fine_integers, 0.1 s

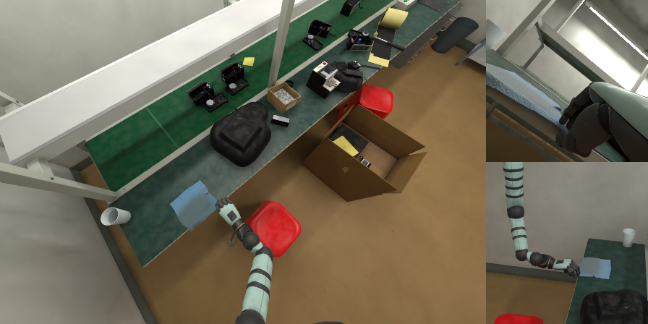R 366 96 756, 57 35 -74, 63 39 67, 12, tips 15 31 124, 21 58 126, 5 59 125, -12 58 122, -30 59 109. Base. Camera 255 -9 1622, 36 -6 -93, -16 -99 0
36621,9582,75551,12873,23109,8846,1239,1545,3122,12415,2144,5849,12553,500,5873,12541,-1176,5823,12191,-3050,5867,10949,0,0,0

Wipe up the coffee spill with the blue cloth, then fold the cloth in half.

36621,9582,75551,12872,23110,8845,394,1544,3438,12413,2044,5248,12553,500,5373,12541,-1076,5223,12191,-2950,5267,10949,1,-4,0
